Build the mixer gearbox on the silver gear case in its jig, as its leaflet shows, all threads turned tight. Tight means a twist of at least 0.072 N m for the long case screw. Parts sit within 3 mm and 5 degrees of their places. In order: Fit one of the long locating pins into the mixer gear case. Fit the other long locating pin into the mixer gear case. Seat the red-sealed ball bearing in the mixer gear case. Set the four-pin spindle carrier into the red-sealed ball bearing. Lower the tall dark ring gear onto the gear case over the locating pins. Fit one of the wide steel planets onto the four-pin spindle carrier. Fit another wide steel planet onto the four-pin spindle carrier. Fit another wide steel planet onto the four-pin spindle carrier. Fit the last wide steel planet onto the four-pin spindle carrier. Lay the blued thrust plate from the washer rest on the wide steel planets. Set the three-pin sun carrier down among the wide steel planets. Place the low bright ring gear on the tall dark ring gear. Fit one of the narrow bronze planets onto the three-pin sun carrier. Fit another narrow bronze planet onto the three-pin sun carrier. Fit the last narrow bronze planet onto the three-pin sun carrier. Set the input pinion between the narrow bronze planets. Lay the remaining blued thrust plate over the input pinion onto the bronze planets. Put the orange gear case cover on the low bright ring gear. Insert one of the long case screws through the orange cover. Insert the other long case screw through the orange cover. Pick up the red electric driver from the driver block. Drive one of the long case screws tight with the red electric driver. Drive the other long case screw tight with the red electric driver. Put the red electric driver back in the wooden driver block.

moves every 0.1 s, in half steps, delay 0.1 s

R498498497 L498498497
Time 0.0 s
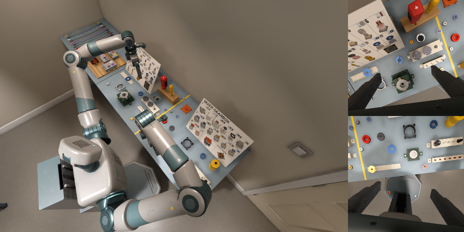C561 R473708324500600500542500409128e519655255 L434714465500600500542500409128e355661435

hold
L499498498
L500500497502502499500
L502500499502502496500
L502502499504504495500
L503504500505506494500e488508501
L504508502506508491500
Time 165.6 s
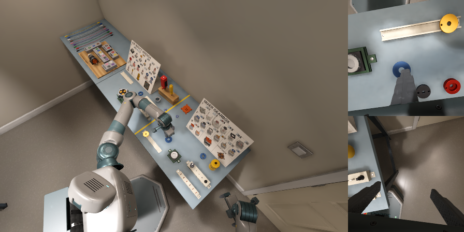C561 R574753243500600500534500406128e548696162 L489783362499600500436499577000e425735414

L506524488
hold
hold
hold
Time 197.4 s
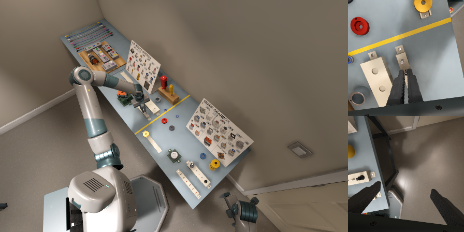C561 R574753243500600500534500406128e549697162 L439776418500600500413500450008e379652393

L485404511500502500500
L467404536500504500500
L447414560500506500500
L428426584500508500500
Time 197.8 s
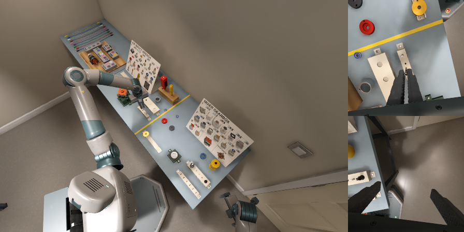C561 R574753243500600500534500406128e549697162 L438763420500600500413500451008e374648388

L418436598500510500500
L410444604500512500500
L408448608501512502500
L406452609501512502500
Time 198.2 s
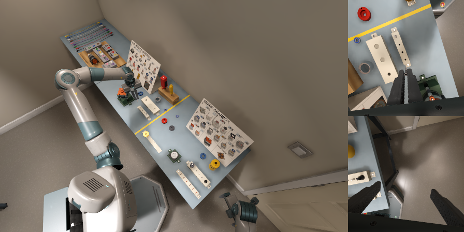C561 R574753243500600500534500406128e549697162 L426752435501600500410501456008e365651385

L406458609501512502500
L409468607501512502500
L415480601501512502500
L433502578
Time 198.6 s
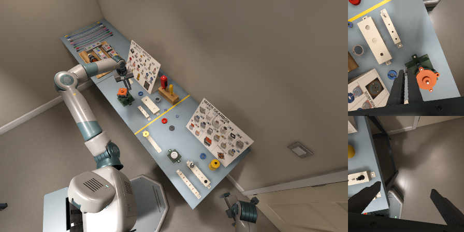C561 R574753243500600500534500406128e549697162 L411746453501600499408501462008e361656387

L453520554501506502500
L472524530
hold
hold
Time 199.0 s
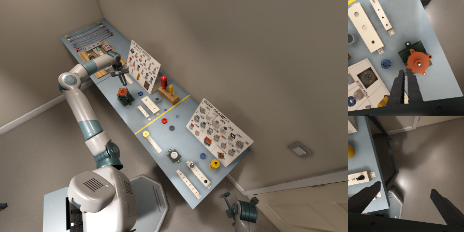C561 R574753243500600500534500406128e549697162 L401748464500600499406500466008e361662392

L498498497503500500500
L498498497
hold
hold
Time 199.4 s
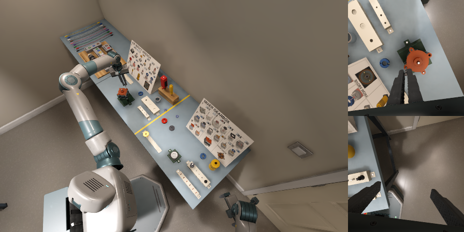C561 R574753243500600500534500406128e549697162 L401748464500600500406500466008e360662391

L499500498
L499502498
L499504498
L499508498
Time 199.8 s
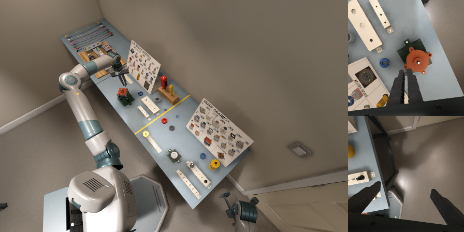C561 R574753243500600500534500406128e549697162 L401749465500600500406500466008e360662392

L499514498
L499520498
L499526498
L499530498e498520511
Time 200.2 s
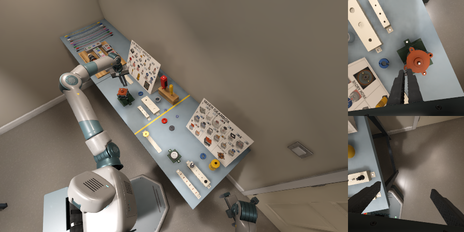C561 R574753243500600500534500406128e549697162 L401752465500600500406500466008e360664392

L498532497
L498534497
L499534496
L500532497
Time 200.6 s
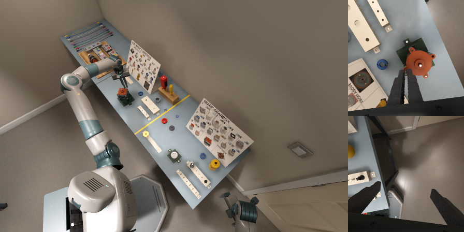C561 R574753243500600500534500406128e549697162 L401757465500600500406500466008e360666393

L499526498
L499518498
hold
hold
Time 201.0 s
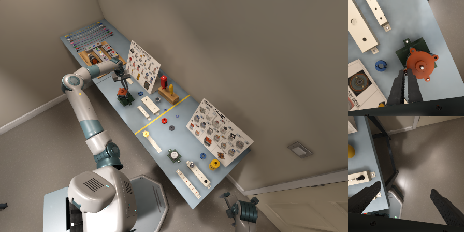C561 R574753243500600500534500406128e549697162 L401762465500600500406500466008e360668394

hold
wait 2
L499498498500500500510
L499498498500500500509
hold
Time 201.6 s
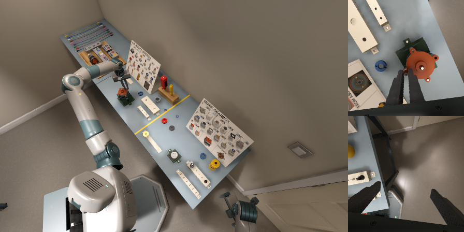C561 R574753243500600500534500406128e549697162 L401762465500600500406500466018e360668395

L498498497
L499484496
L501462494
L510446483500504500500
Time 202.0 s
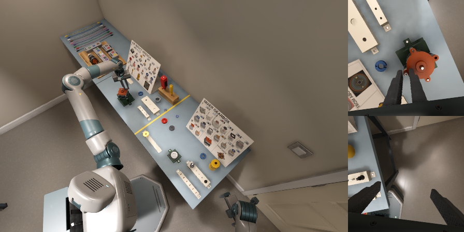C561 R574753243500600500534500406128e549697162 L401760465500600500406500466017e360667394

L524444465500506500500
L543458440500512500503
L564480414500516500500
L578500397500518500500
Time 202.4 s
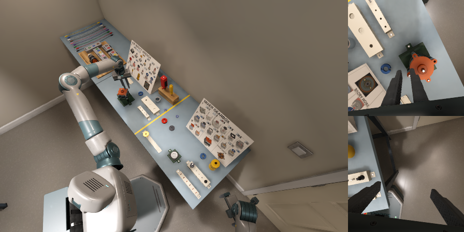C561 R574753243500600500534500406128e549697162 L407753457500600500404500471020e360661390

L589514387499520498500
L589524384499520498500e511482495
L591530383499522498500e517490503
L589536384499522498500e521494509
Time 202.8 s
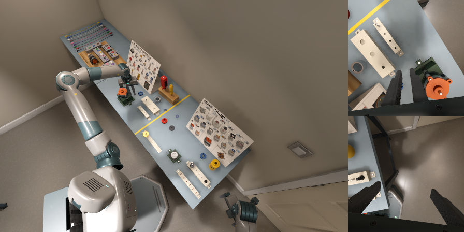C561 R574753243500600500534500406128e549697162 L422757440500600501402500482020e361657388

L588540385499522498500e532498517
L586546386499520498500e540504525
L584550390499520498500
L573554403499518498500
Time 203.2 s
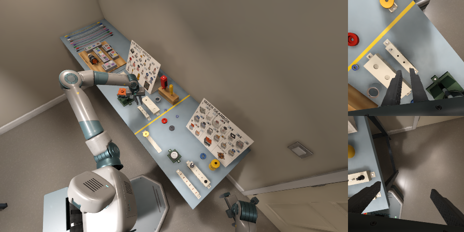C561 R574753243500600500534500406128e549697162 L434763424499600501400499492020e365656390

L558554424499514498500
L537544449
L519528469499504498500
hold
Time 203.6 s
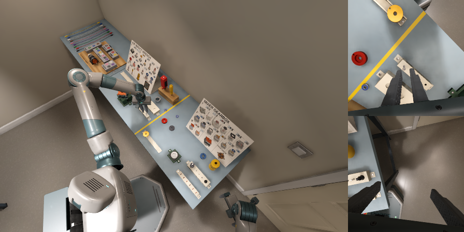C561 R574753243500600500534500406128e549697162 L444772412500600500400500500020e374659396

hold
hold
hold
L498508501
L498518501
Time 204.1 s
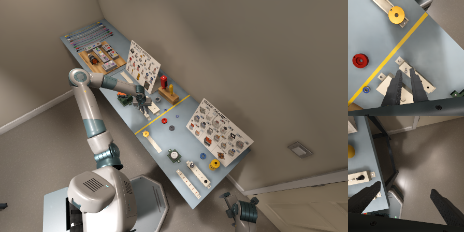C561 R574753243500600500534500406128e549697162 L444773412500600500400500500020e374660396

L498524501
L500526500
L499518498
hold
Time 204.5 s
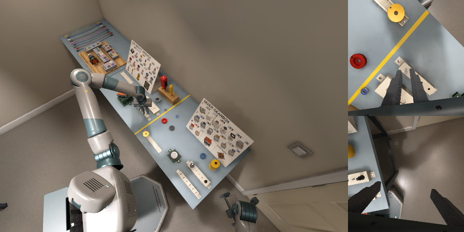C561 R574753243500600500534500406128e549697162 L444777412500600500400500500020e375662398

hold
hold
L499498498500500500480
hold
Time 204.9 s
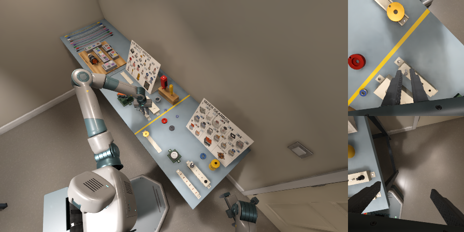C561 R574753243500600500534500406128e549697162 L444777412500600500400500500020e375662398

hold
hold
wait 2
L499476498
L499452498
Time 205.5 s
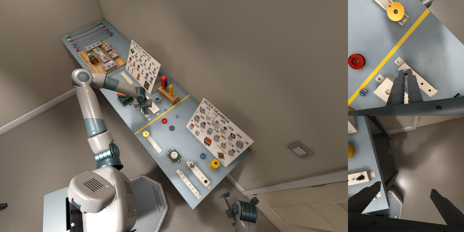C561 R574753243500600500534500406128e549697162 L444777412500600500400500500008e375662399

L497424500500502500500
L490412503500504500500
L472412513500508500500
L453420527500514500500
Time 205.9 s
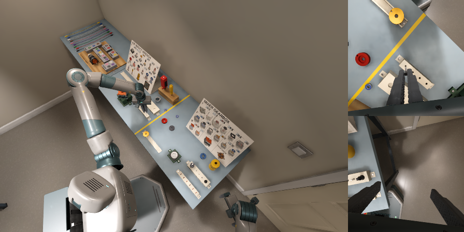C561 R574753243500600500534500406128e549697162 L444766413500600500400500501008e372658395

L428432544500524500500
L409442558500530500500
L396450568500534500500
L391454571501536502500
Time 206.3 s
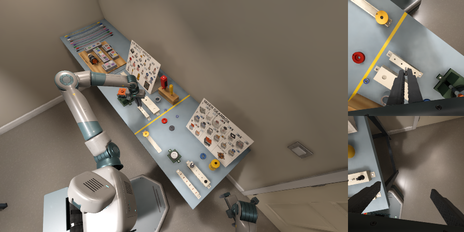C561 R574753243500600500534500406128e549697162 L430755422501600500401501516008e359656386

L388456571501538502500
L387458572501538502500
L387460572501538502500
L387464572501538502500
